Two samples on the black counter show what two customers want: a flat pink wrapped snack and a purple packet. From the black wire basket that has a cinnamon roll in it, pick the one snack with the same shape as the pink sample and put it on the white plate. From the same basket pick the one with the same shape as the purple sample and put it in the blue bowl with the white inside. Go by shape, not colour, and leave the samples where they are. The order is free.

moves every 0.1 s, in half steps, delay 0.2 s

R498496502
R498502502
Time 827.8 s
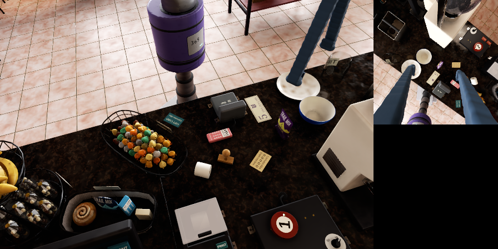C553 R588642411500600499431500428190e524498491

R498514502e500516500
R498528500e500532500
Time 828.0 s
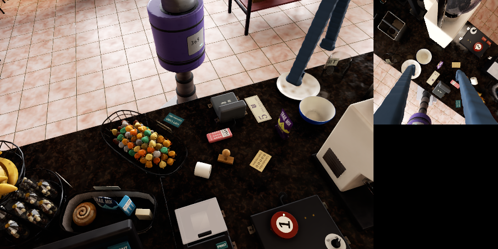C553 R588642411500600500430500428190e524498491

R498540502e500542500
R500546502e502544498
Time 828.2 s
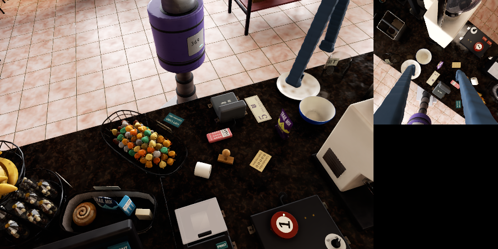C553 R588646411500600500430500428190e524502491

R498546502e502544498
R498538500e500540500
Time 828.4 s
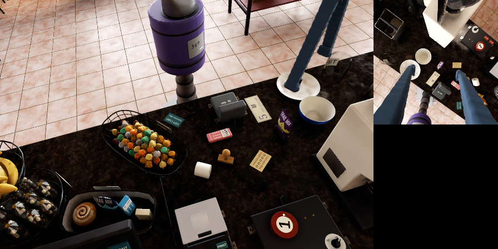C553 R588651411500600500430500428190e524507491

R498534500e500538500
R498532502e500538500
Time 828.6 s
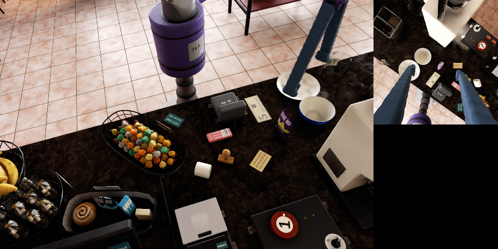C553 R588656411500600500430500428190e524511491

R498536502e500540500
R498536502e500540500
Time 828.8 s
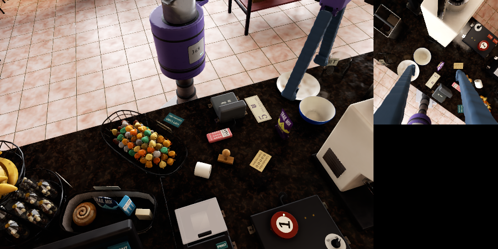C553 R588660411500600500430500428190e524516491

R498536502e500540500
R498530502e498540502
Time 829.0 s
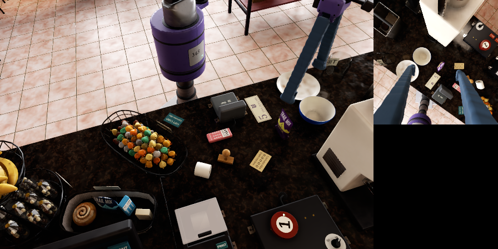C553 R588665411500600500430500428190e524520491

R500520500e498534504
hold
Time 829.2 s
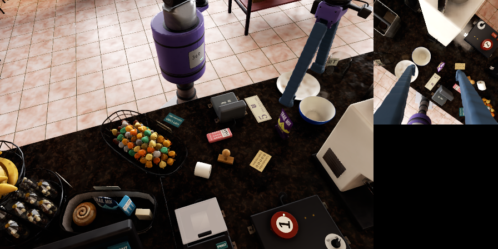C553 R588669411500600500430500428190e524525491

R498498502
hold
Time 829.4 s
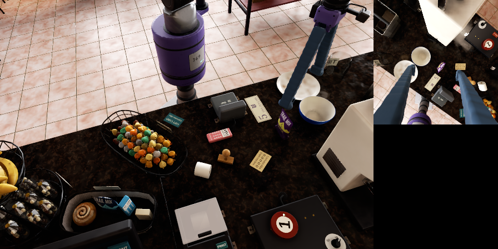C553 R588670411500600499430500428190e524527491

hold
hold
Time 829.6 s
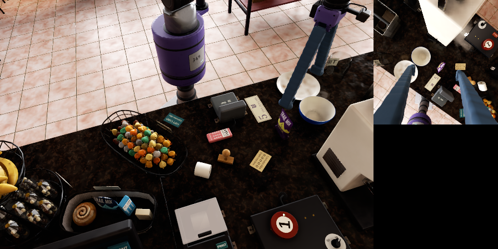C553 R588670411500600500430500428190e524527491

R479498491500498500487
R457498481500496500474
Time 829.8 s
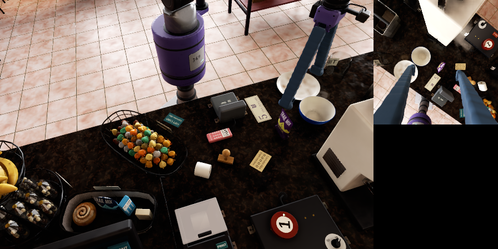C553 R588670411500600500430500428190e524527491

R434498471500494500500
R419500464500494500485
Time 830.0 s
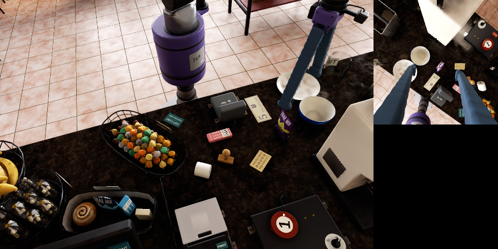C553 R583670409500600500432500427165e522526490

R409500460500492500500
R403500459500492500486
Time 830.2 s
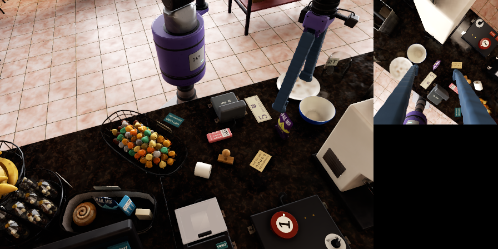C553 R575670405501600500433500425151e518525489

R405500459498492502500
R405502457498492502486
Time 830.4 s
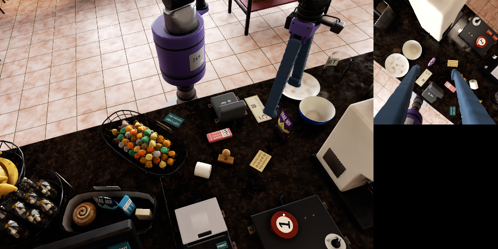C553 R564671400502600500436501423138e512525487

R405502457498492502500
R403502457498490502486
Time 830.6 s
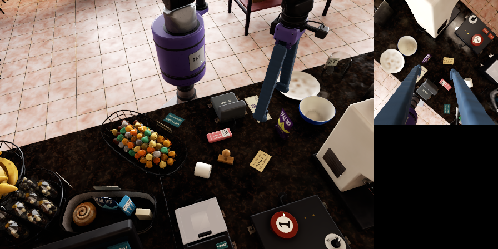C553 R554671395502600500438501421125e508524485

R405500457498490504500
R405500457498490504485
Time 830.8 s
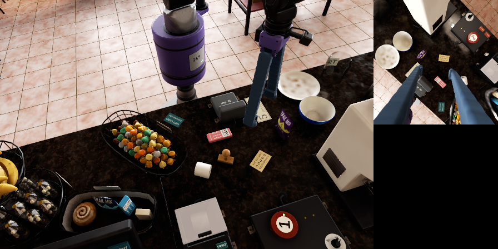C553 R543672390502600500441501419112e503525482

R405502457498490502500
R405500457498490502486
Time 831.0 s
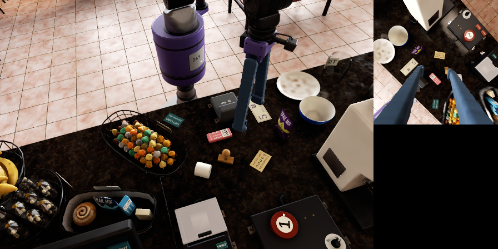C553 R532672385501600500445501417098e498525479

R405500457498490502500
R407504459498490504486
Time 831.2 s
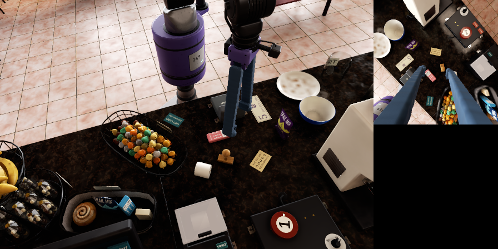C553 R522672380502600500448501415085e494526476

R405502459498488504500
R405500457498488502486
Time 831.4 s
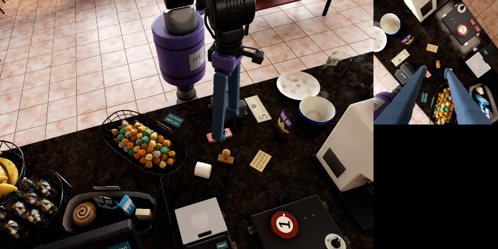C553 R511673375501600500451501413072e489528473

R405502457498490502500
R405502457498490502493
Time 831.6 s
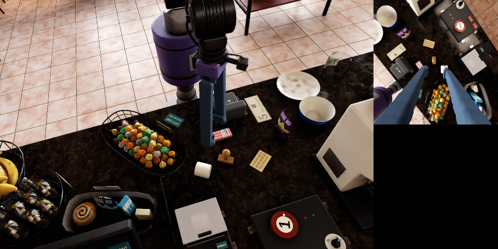C553 R501673370502600500456501410059e484530470

R407500457498488502500
R405502457498490504500
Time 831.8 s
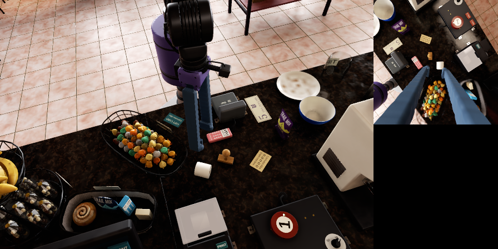C553 R490674365502600500459501409052e479532466

R403502457498490504500
R405502457498490502500
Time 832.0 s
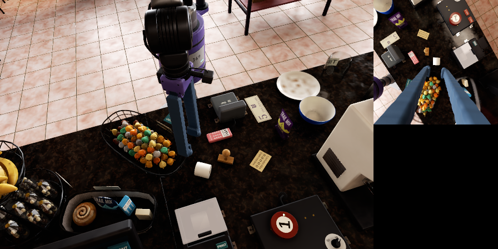C553 R480674360501600500463501407052e475536462

R405500457498490502500
R405502457498490502500
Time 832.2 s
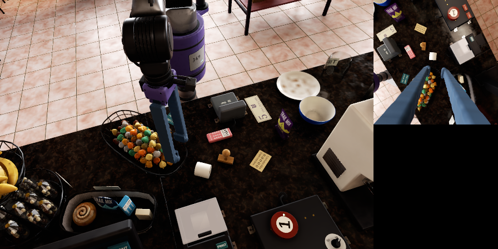C553 R469675355501600501467501406052e470539458

R405504457498490502500
R405504457498490502500
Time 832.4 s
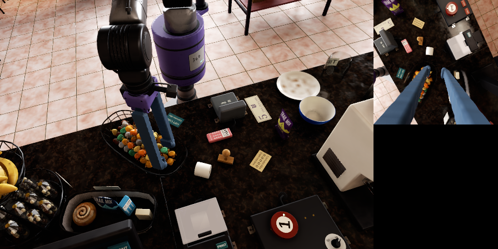C553 R458675350501600501471501404052e464544454

R405504457498492502500
R405506457498492502500
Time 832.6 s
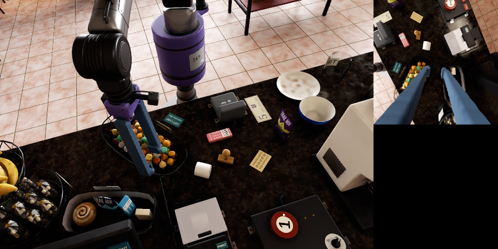C553 R448676345501600501475501403052e459550449

R405510457498492502500
R407514457498494502500
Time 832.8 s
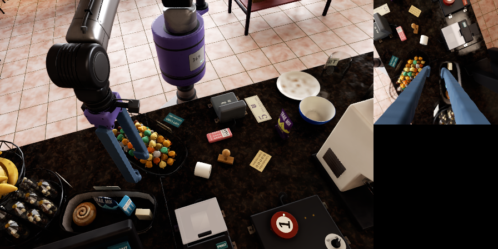C553 R437676340501600501478501403052e453557445

R411516458498494502500
R415520460498494502500
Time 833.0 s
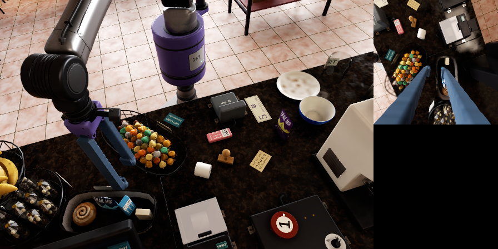C553 R427678335501600501480501402052e447565440

R427526465498496502500
R444528472
